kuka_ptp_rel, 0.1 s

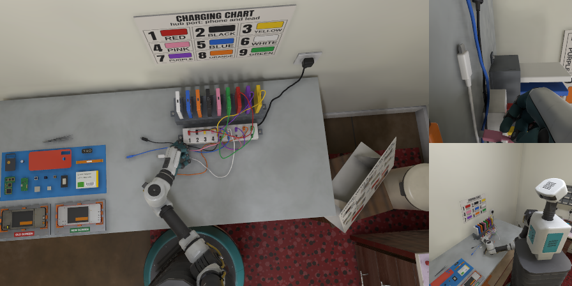R joints 4 5 71 -69 -66 45, 411 -427 845, -26 -74 -62, 84 -49 24, 4, tips 18 33 105, 18 62 107, 6 43 73, -10 40 65, -21 39 58. Torso joints 430. Base. Camera 206 -383 2091, 13 -11 -99, -69 -72 -1

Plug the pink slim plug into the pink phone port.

GRIP(0.5)
SET_thumb({thumb_x 0.2, thumb_y -1.9, thumb_z 1.3})
SET_index({index_x -0.7, index_y 1.2, index_z 1.2})
SET_middle({middle_x 0.0, middle_y 0.0, middle_z -1.0})
SET_little({little_x -0.4, little_y 1.0, little_z -0.8})
